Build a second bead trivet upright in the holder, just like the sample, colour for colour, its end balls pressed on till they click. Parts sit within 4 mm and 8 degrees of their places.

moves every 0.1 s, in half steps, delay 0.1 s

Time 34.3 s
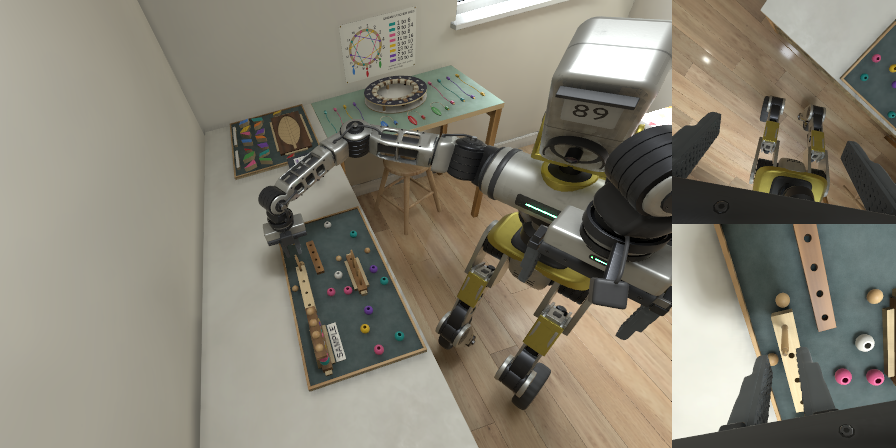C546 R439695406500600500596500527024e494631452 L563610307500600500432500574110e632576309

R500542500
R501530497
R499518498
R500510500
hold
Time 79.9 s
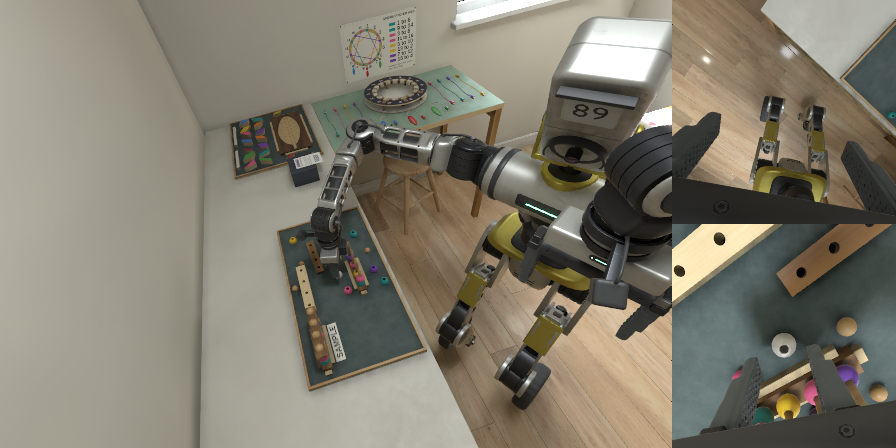C546 R469711401501600500507500600042e499637464 L563611307500600500432500573110e632576309

hold
hold
R500516500
R500532500
R500540500
R499536498
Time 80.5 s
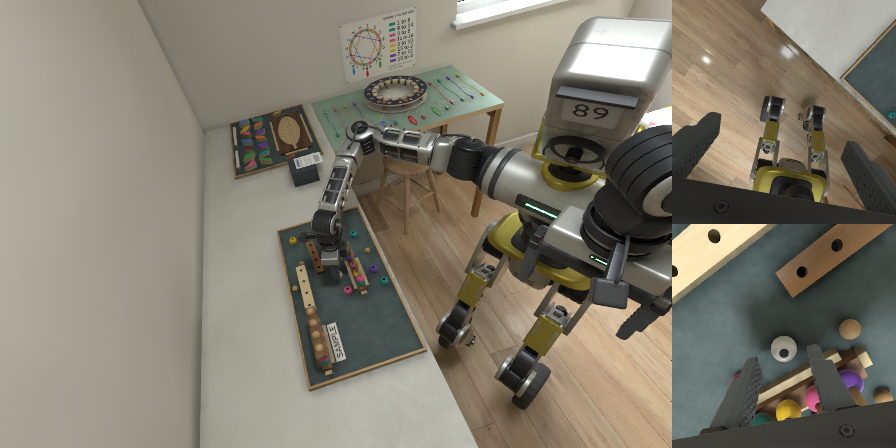C546 R470715401501600500507500600042e498638463 L563611307500600500432500574110e632576309

R499526498
R500516500
hold
hold
R500500500498500501477
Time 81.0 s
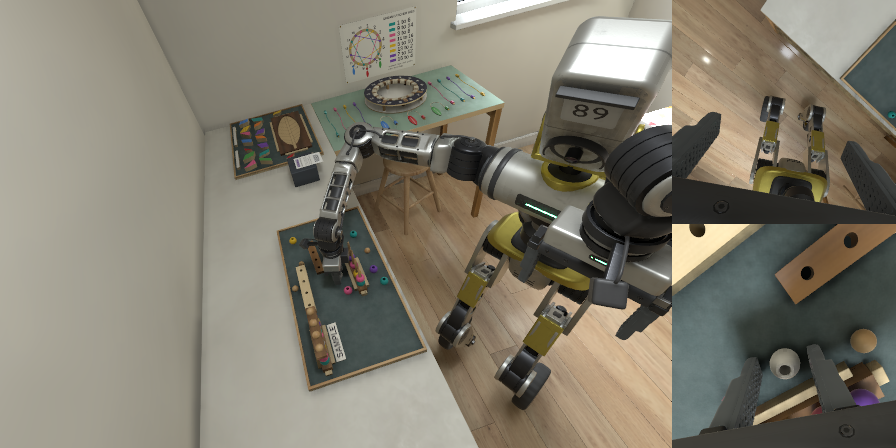C546 R469721401501600500507500600042e497639461 L563611307500600500432500574110e632576309

hold
hold
hold
R500500500502500499492
hold
hold
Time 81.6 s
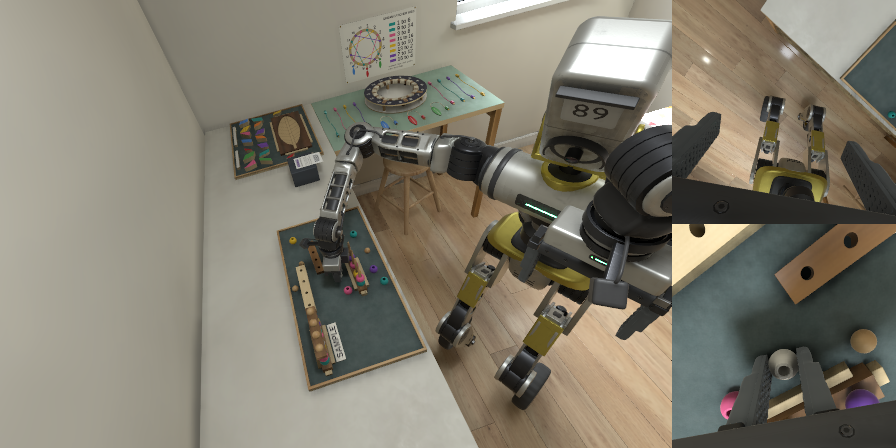C546 R469721401501600500507500600024e498639462 L563611307500600500432500574110e632576309

hold
R500482500
R500458500
R502426499498504501500
R504402499500510500500
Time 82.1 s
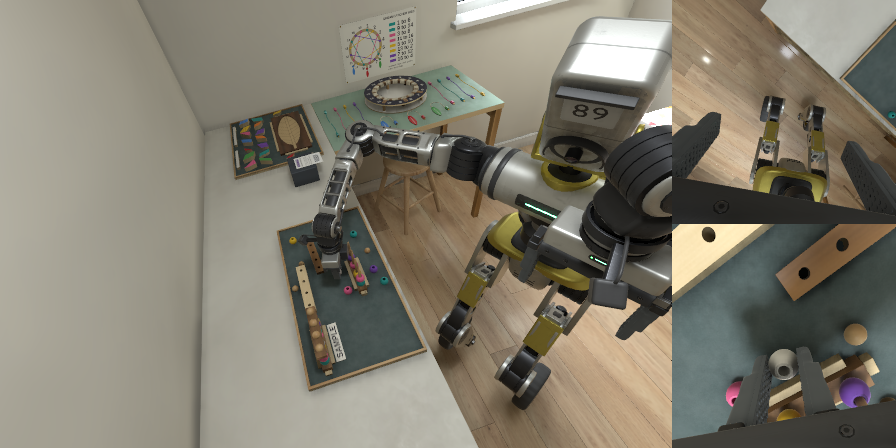C546 R469715401500600500508500600024e498638463 L563611307500600500432500574110e632576309

R509390499500526500500
R515396497500540500500e507478507
R521422495502554499500
R525450495502562499500
R532478493500564500500
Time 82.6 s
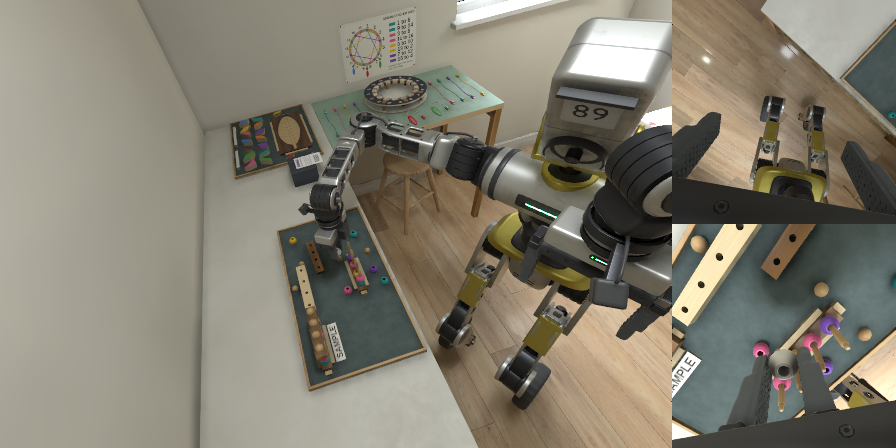C546 R473690400500600500541500591024e501634467 L563611307500600500432500573110e632576309

R536494492500564500500
R536500492500564500500
R532500493499564498500
R525500495499562498500
R522502497500558500500
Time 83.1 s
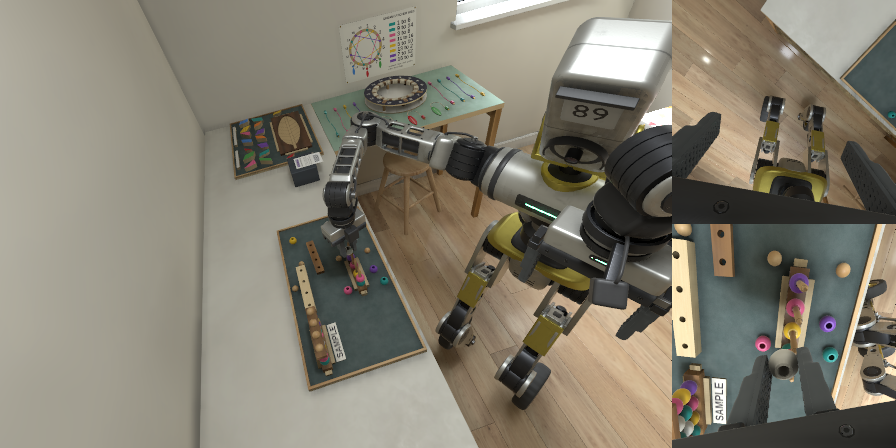C546 R482688398500600500585500553024e501634468 L563611307500600500432500574110e632576309

R515500497500542500500
R508500497500526500500
R503500498500512500500
R502500499500504500500
hold
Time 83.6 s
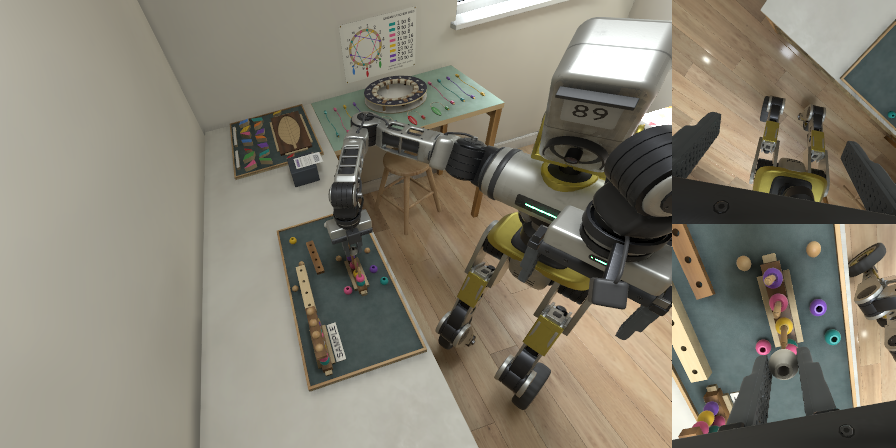C546 R485688398500600500596500527024e501634468 L563611307500600500432500574110e632576309

hold
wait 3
R500512500
R499526498e499496498
R500530500
R500526500
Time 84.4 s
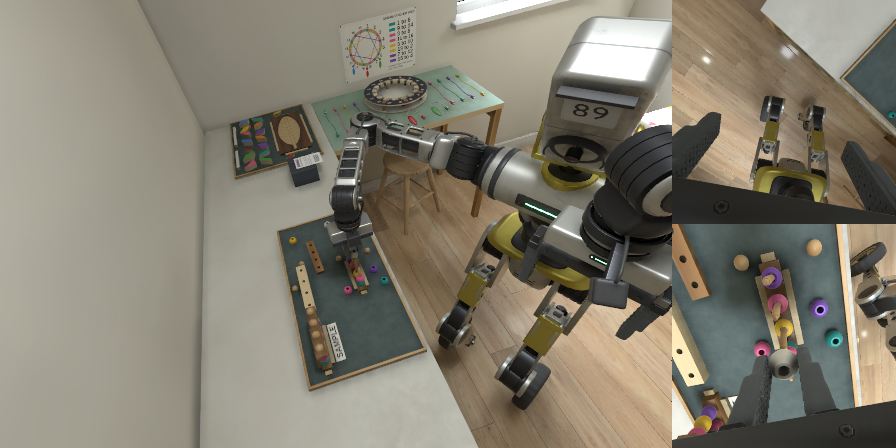C546 R485692397500600500596500527024e501634468 L563610307500600500432500574110e632576309

R500526500
R500528500
R500536500
R500548500
R500554500
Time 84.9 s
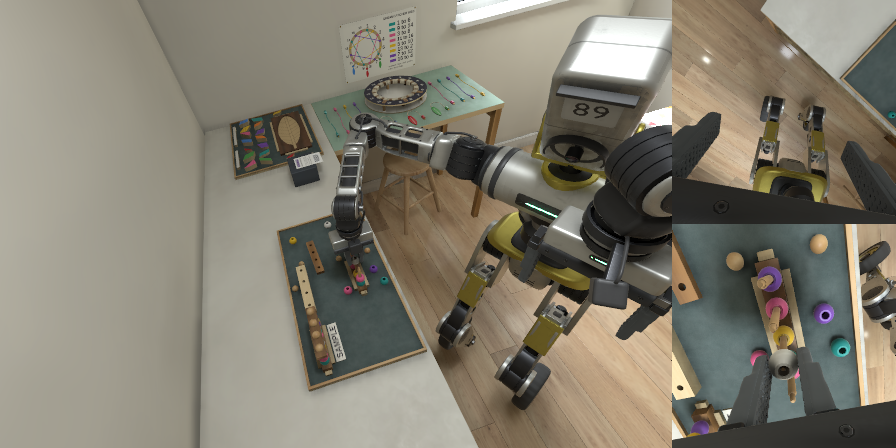C546 R485700397500600500596500527024e501635467 L563611307500600500432500574110e632576309

R500552500
R500536500
R500520500
R500508500
R500502500500500500518
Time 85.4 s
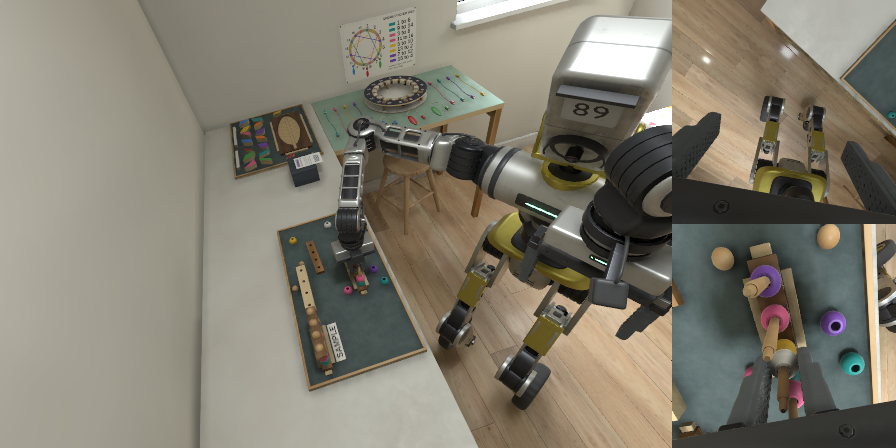C546 R485710397500600500596500527024e500637466 L563611307500600500432500574110e632576309

hold
hold
hold
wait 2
R500486500
R500466500
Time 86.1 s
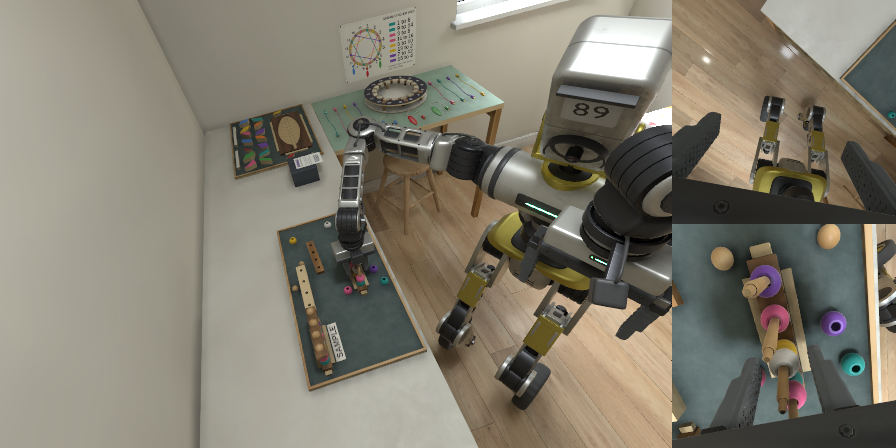C546 R485710397500600500596500527042e500637466 L563611307500600500432500574110e632576309

R500436500
R499416503
R498410518
R498418540
R497444570
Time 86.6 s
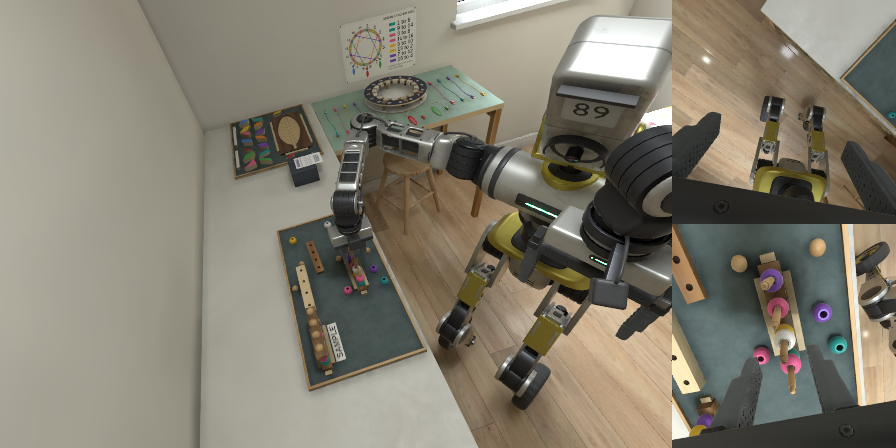C546 R485693399499600500596501527042e502635469 L563611307500600500432500573110e632576309

R495476593
R494512605
R493538607e573552564
R494560601e573552554
R494572591e571546544
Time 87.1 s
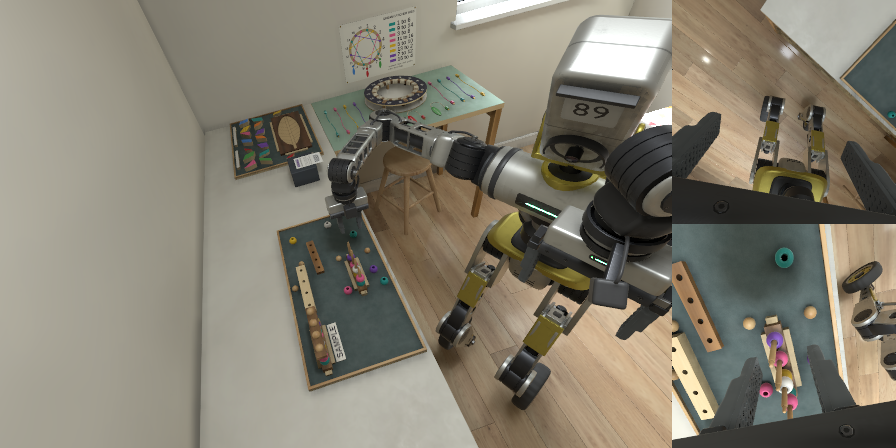C546 R484688420500600500596501527042e517644486 L563611307500600500432500573110e632576309

R495580578e561530533
R498582564e551520526
R499566542e532512515
R499542520
R500520507
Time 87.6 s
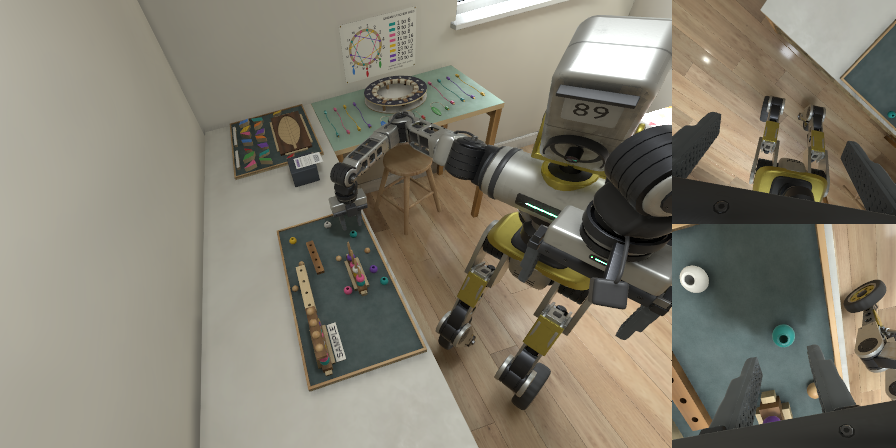C546 R483709442500600500596500528042e532652494 L563610307500600500432500574110e632576309

hold
R500500500
hold
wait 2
R499516498
R499534498
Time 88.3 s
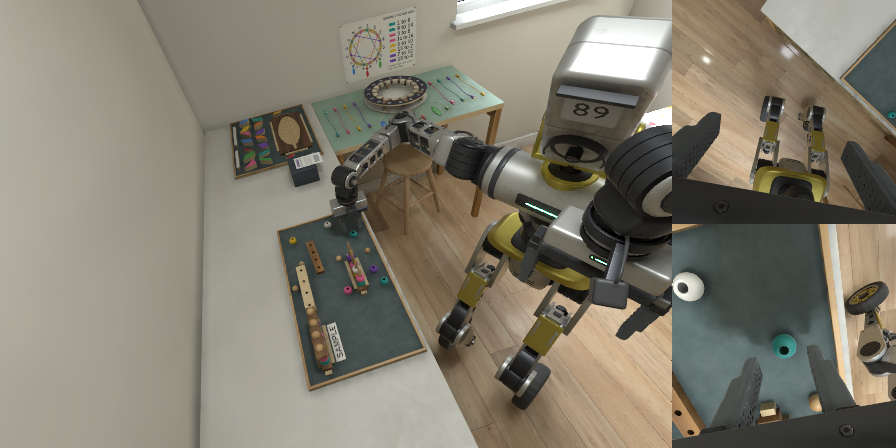C546 R482712442500600500596500527042e533652494 L563611307500600500432500574110e632576309

R500540500
R500534500
R500524500
R500516500
hold
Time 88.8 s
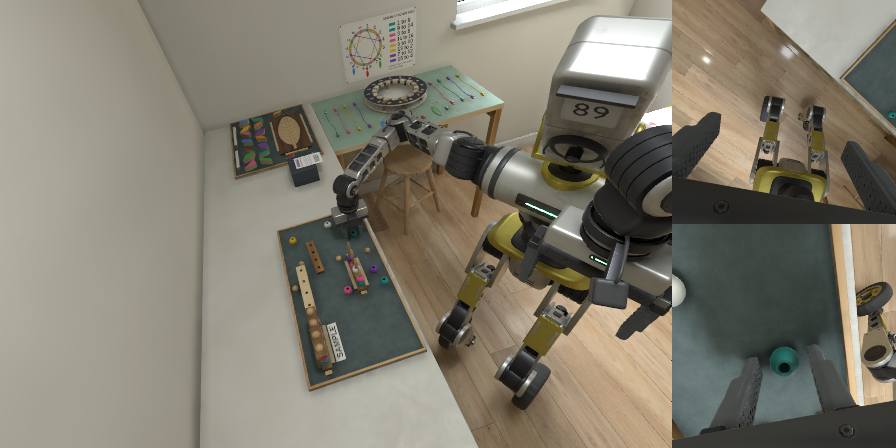C546 R482720442500600500596500527042e531651494 L563611307500600500432500574110e632576309

R500502500
Re502508499
R500500500500500500477
hold
hold
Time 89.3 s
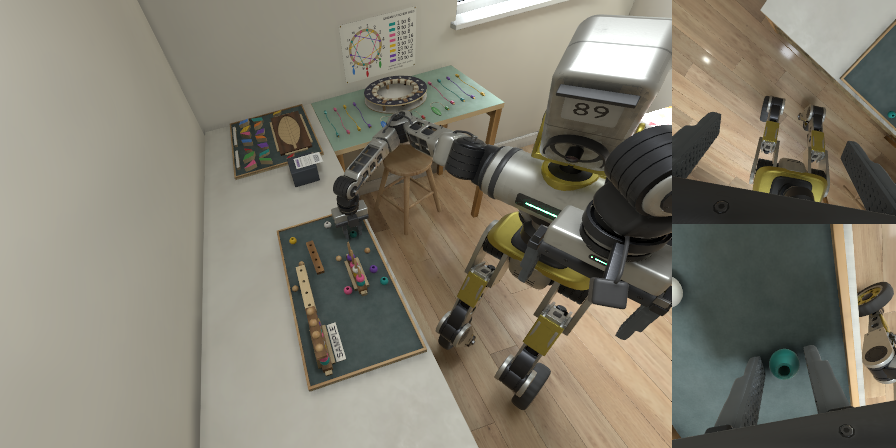C546 R482721442500600500596500527025e531652494 L563610307500600500432500574110e632576309

hold
hold
R500500500500500500492
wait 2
R500482500
R501462497
R500432493
R500410486e492500496
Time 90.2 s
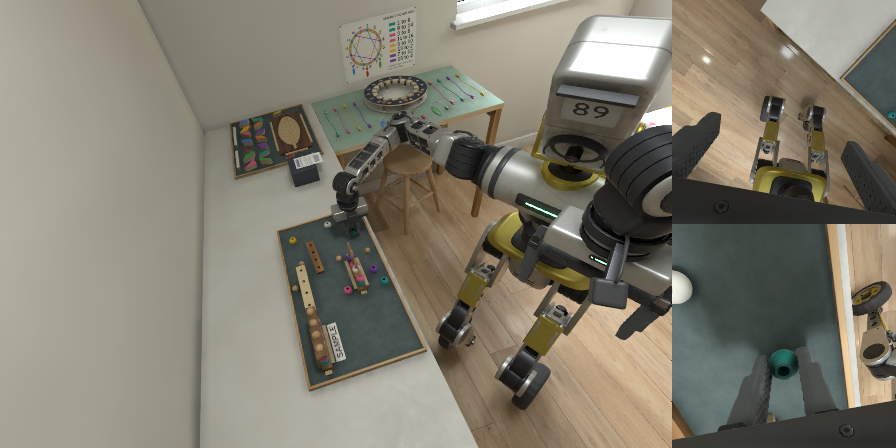C546 R482715442500600500596500527025e532652494 L563611307500600500432500574110e632576309

R500400461e471496486
R500404437e445480472
R501420412
R501440398
R501464391
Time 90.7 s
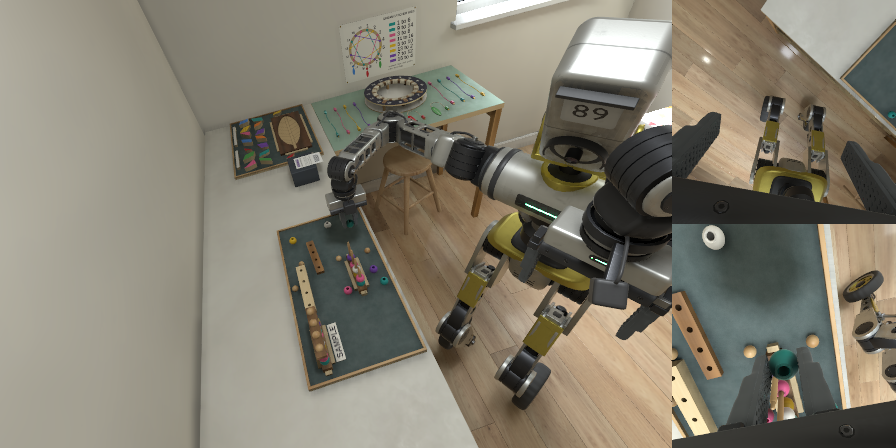C546 R482691427500600500596500527025e522648489 L563611307500600500432500573110e632576309

R499486396
R500498422
R501500451
R501500477
hold
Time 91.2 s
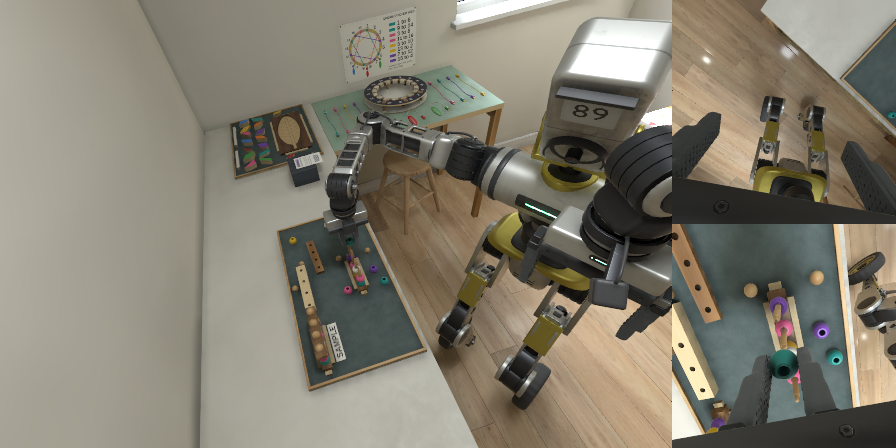C546 R482688407500600501596500527025e506637474 L563611307500600500432500574110e632576309

hold
hold
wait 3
R498514501
R498526501
R500530500
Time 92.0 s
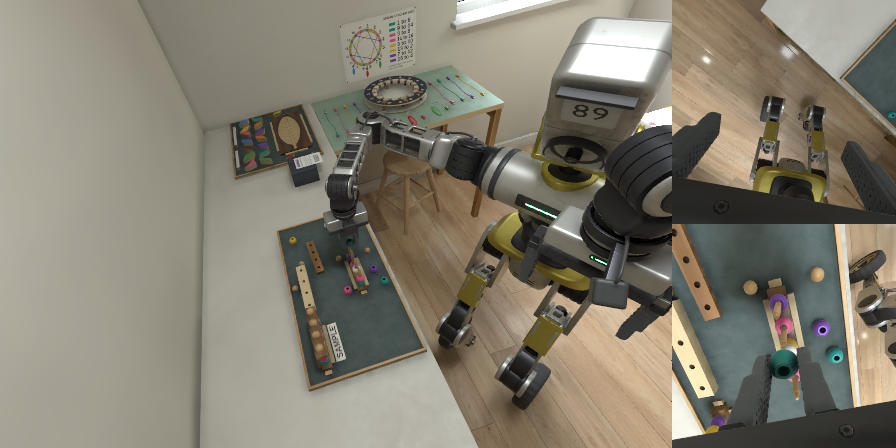C546 R483689406500600500596500527025e506637474 L563611307500600500432500574110e632576309

R500526500
R500524500
R500526500
R500538500e501498497
R500550500e501496497
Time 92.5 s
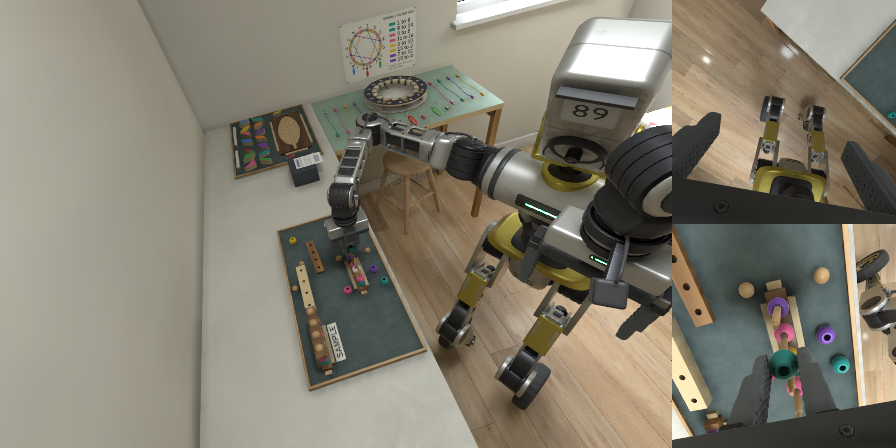C546 R482697406500600500596500527025e506638474 L563611307500600500432500574110e632576309

R499552498
R499550498
R500538500
R500522500
hold
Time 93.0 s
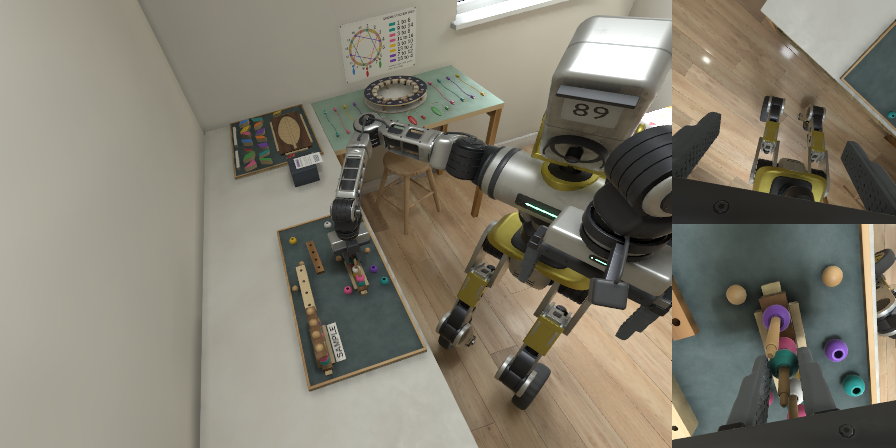C546 R482709406500600500596500527025e504638472 L563611307500600500432500573110e632576309

R500502500499502498517
hold
R501500502500500500500
hold
hold
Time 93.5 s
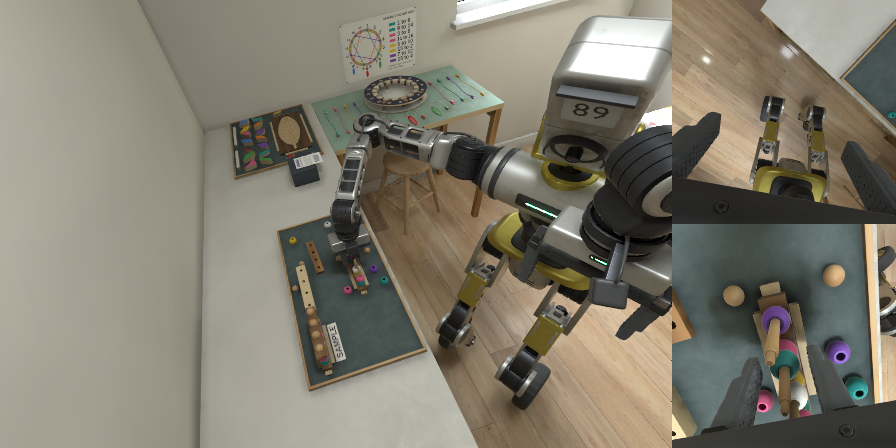C546 R482710406500600500596500527042e504639472 L563611307500600500432500574110e632576309

hold
R499482498
R500458500
R500428500
R498412501
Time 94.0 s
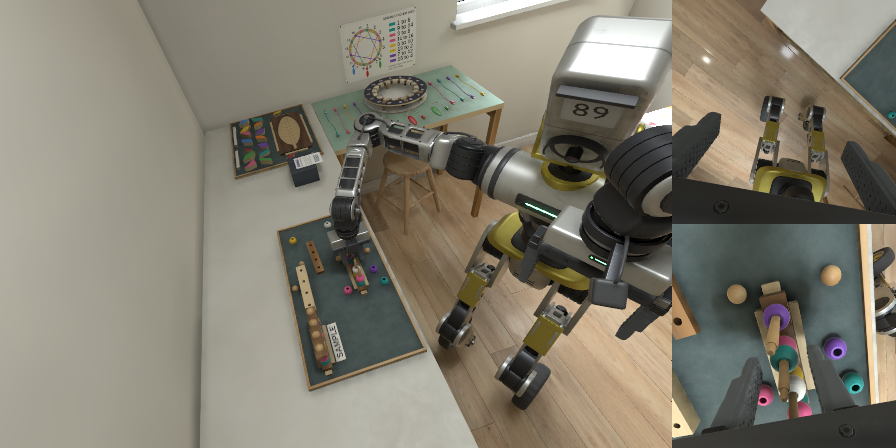C546 R482706406500600500596500527042e505638473 L563611307500600500432500574110e632576309

R497424502
R488450508
R465476524
R439492539
R416500555
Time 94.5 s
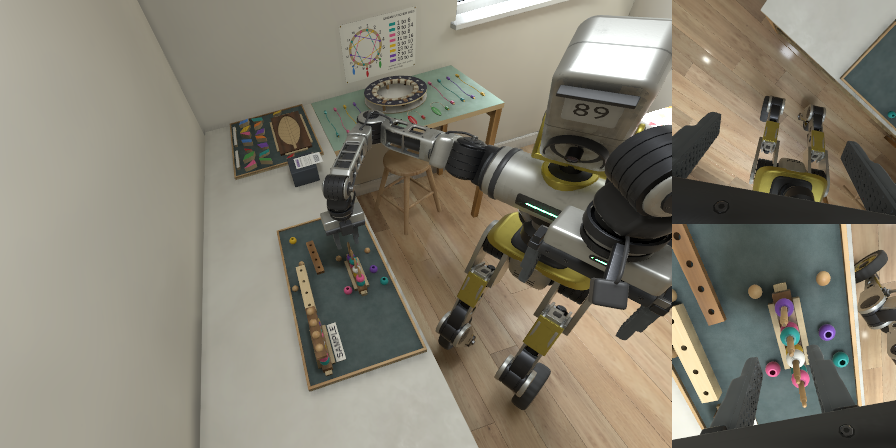C546 R479690408500600500596500527042e506637475 L563611307500600500432500574110e632576309

R400502566
R391504572
R391512572
R397532565
R404554561e475490464
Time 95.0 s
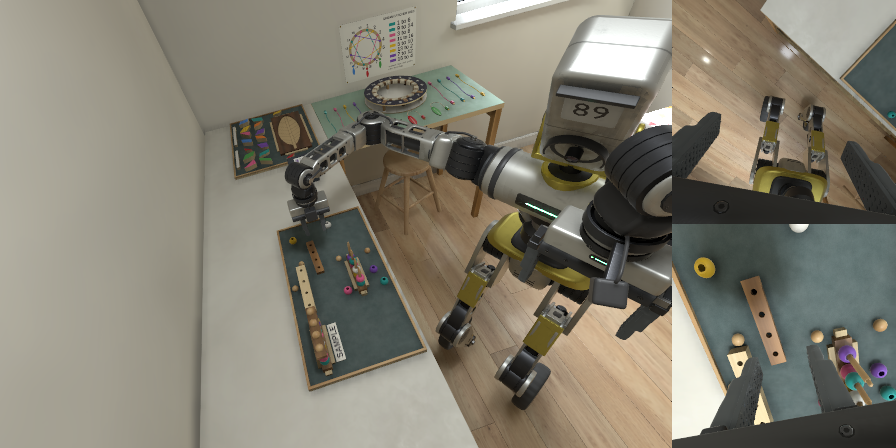C546 R456690423501600500596499527042e506638474 L563611307500600500432500574110e632576309

R411574558e470492455
R420580552
R438570540
R456548525
R477526513
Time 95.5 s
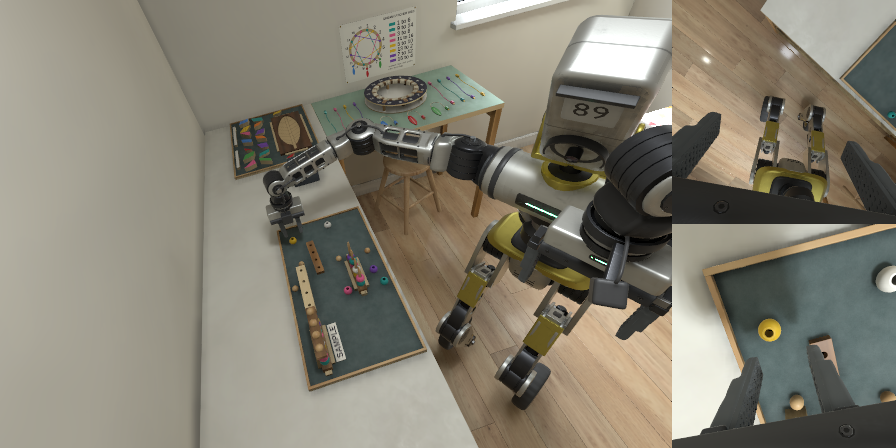C546 R433707439501600500596499527042e498638462 L563611307500600500432500573110e632576309

hold
hold
hold
hold
R500516500
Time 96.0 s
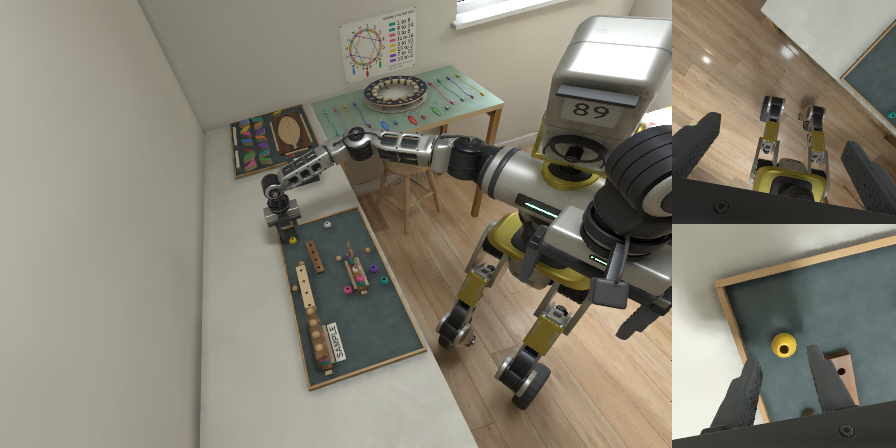C546 R429711441500600500596500527042e496639459 L563611307500600500432500574110e632576309

R500532500
R499540498
R499536498
R500526500
R500516500
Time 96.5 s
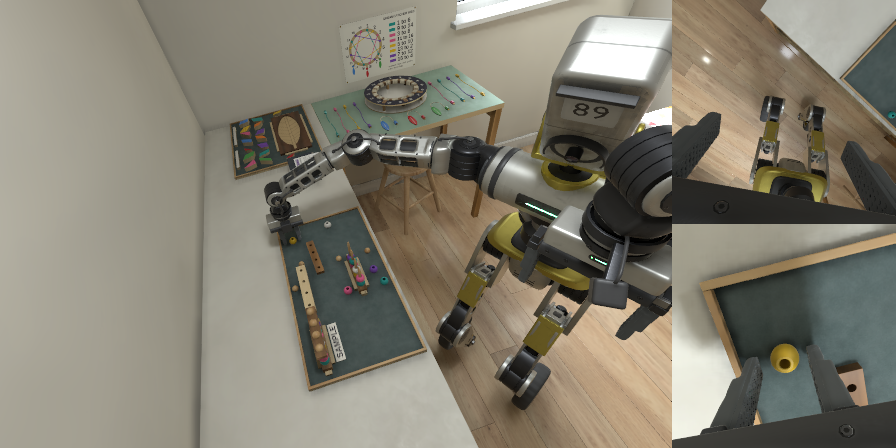C546 R429719441500600500596500527042e495642457 L563611307500600500432500574110e632576309

hold
R500502500
hold
R500500500500500500477
hold
hold
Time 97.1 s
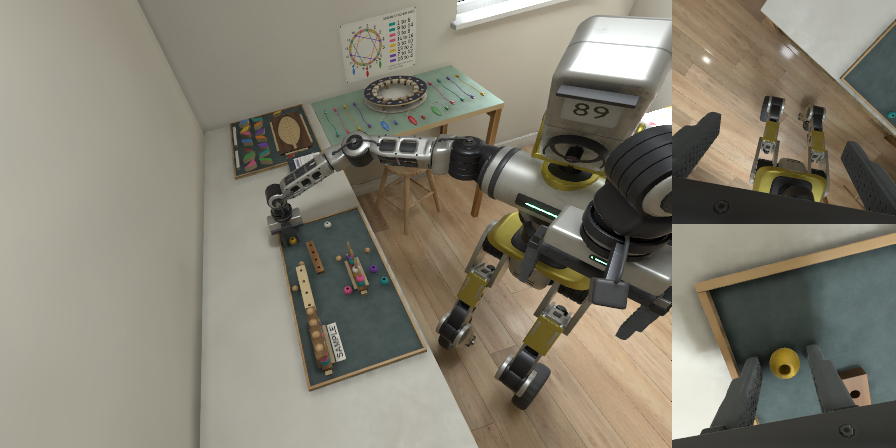C546 R429721441500600500596500527042e495643456 L563611307500600500432500574110e632576309

hold
hold
R500500500500500500492
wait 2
R502482499
R508460497
R525432488
R545410477
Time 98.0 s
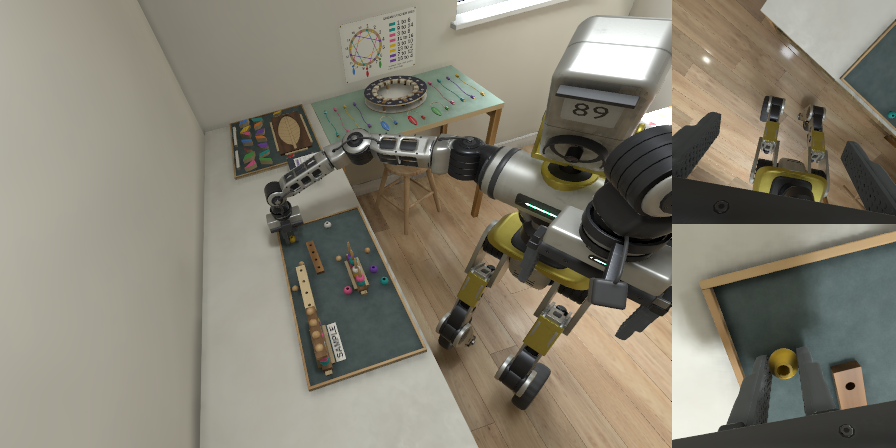C546 R429717441500600500596500527024e496641458 L563611307500600500432500574110e632576309

R564404466
R579412460
R591424455
R597436451
R605460445
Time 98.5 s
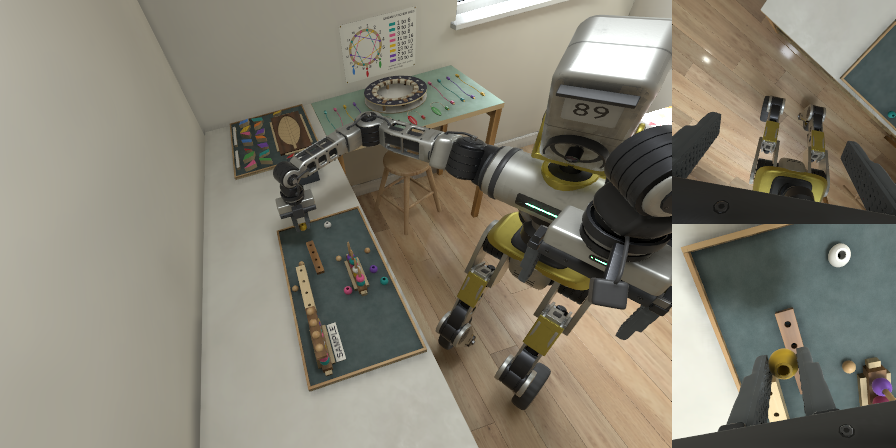C546 R444696433499600500596501527024e506638474 L563611307500600500432500574110e632576309

R609482443
R607496444
R600500448
R575502461
R548502475
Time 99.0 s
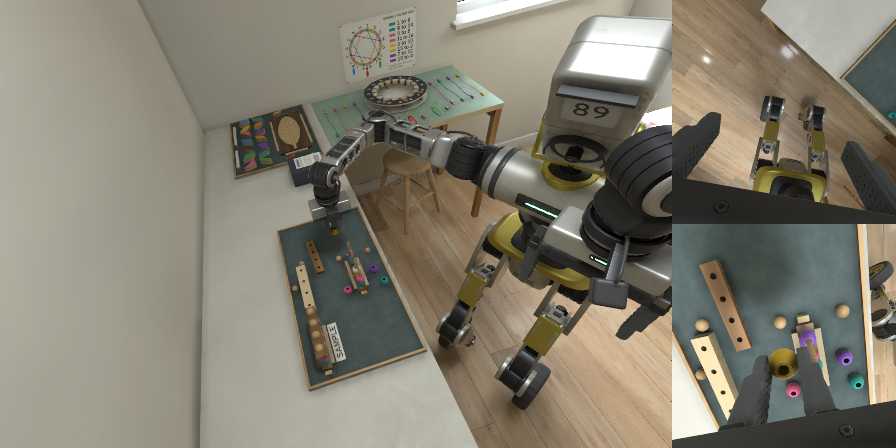C546 R474688417499600500596501527024e510640479 L563611307500600500432500574110e632576309

R524502489
R509502496
hold
hold
hold
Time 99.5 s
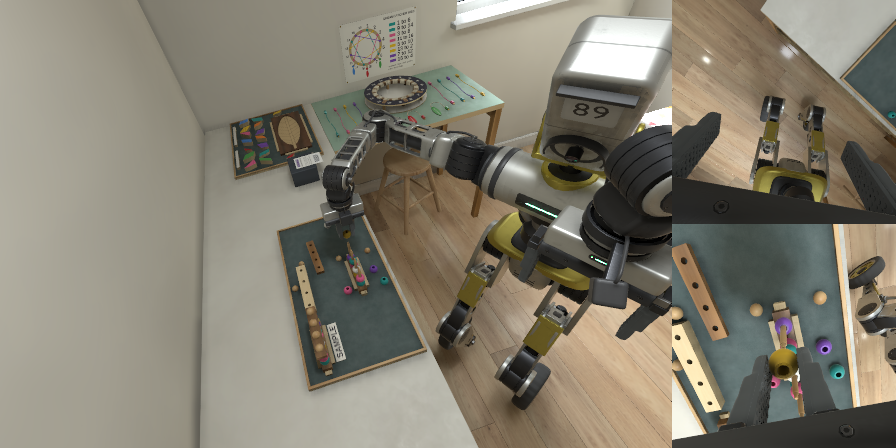C546 R480688414500600500596500527024e510640479 L563611307500600500432500574110e632576309

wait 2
R499512498
R498524497
R501530497
R502528499
R500526500
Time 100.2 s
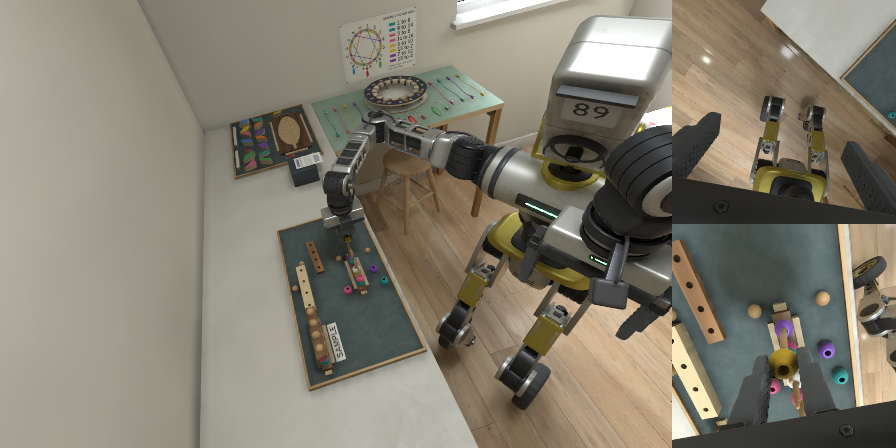C546 R480693413500600500596500527024e510640479 L563611307500600500432500574110e632576309

R500526500
R500536500
R498548501
R498554501
R500552500
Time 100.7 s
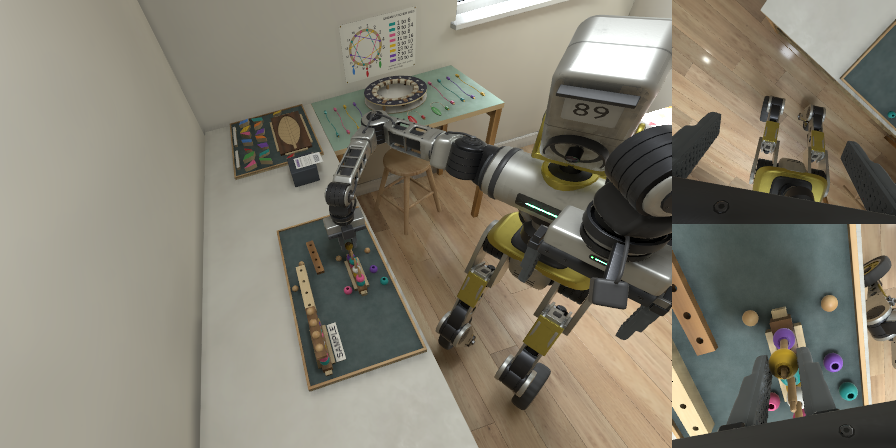C546 R480703414500600500596500527024e510640479 L563611307500600500432500574110e632576309

R500536500
R500520500
R500508500
R500502500500500500518
hold
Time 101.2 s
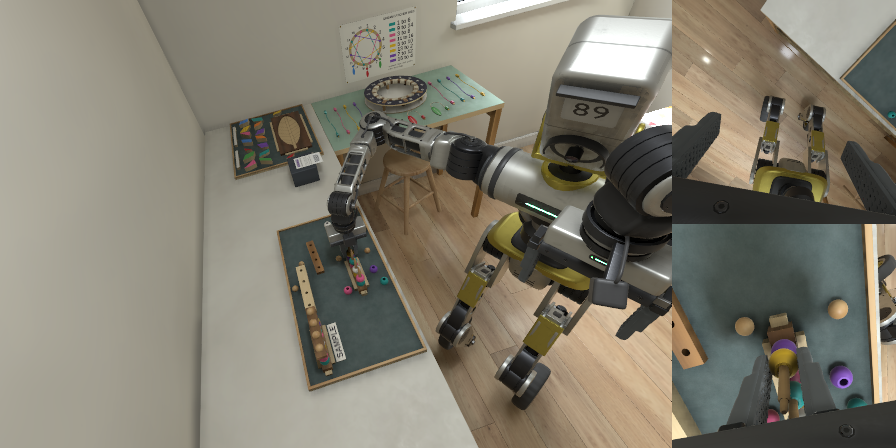C546 R480710414500600500596500527027e509641478 L563611307500600500432500574110e632576309

hold
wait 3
R500484500
R500466500
R502438499500504500500
R503416498500510500500
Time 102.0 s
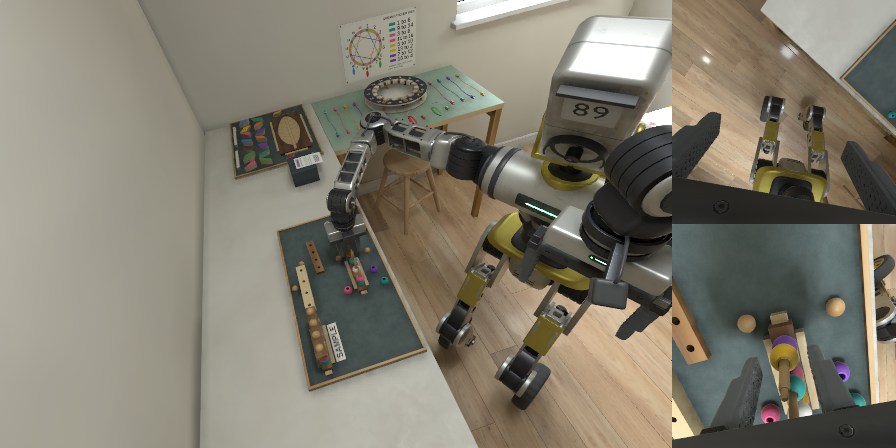C546 R480707414500600500596500527042e509641479 L563611307500600500432500574110e632576309

R509408496500522500500
R516418492500536500500
R523444487502548499500
R528470484502556499500
R534488479500558500500
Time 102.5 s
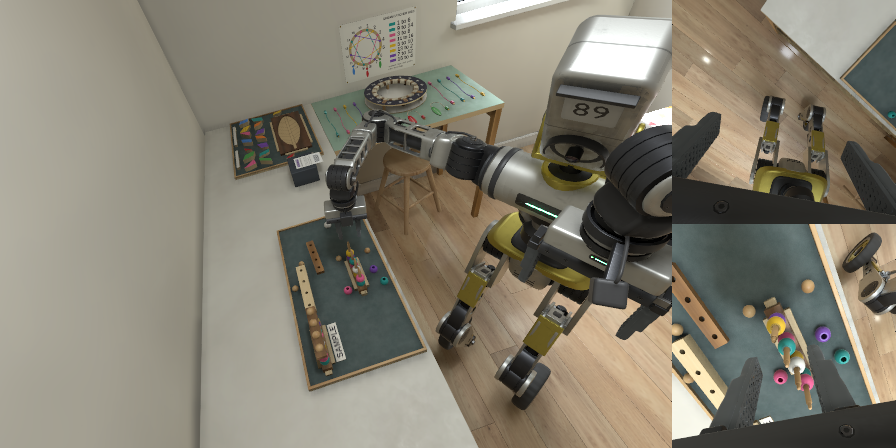C546 R483686412500600500600500502042e510639479 L563611307500600500432500574110e632576309

R539500479500558500500
R540514477500558500500
R536528478500558500500
R529556483499558498500
R524580486499554498500
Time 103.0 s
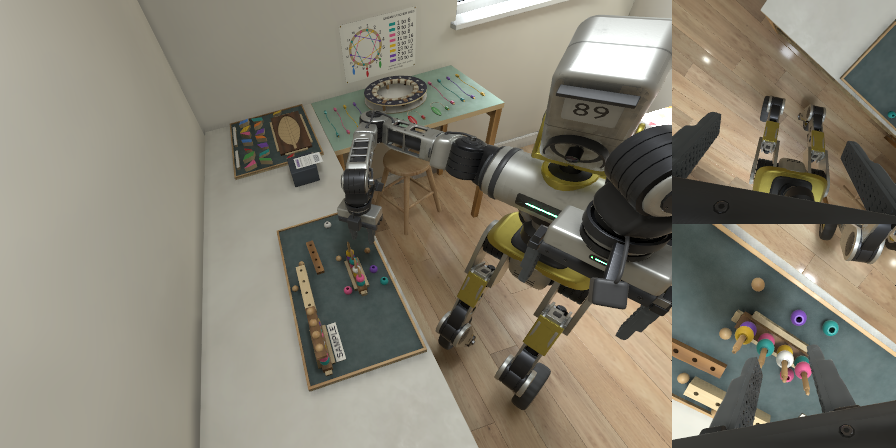C546 R492686407499600500589501455042e508639476 L563611307500600500432500574110e632576309

R518592490500542500500
R511588495500528500500
R506568498500514500500e493500490 Le500500500
R502542499
R499518498
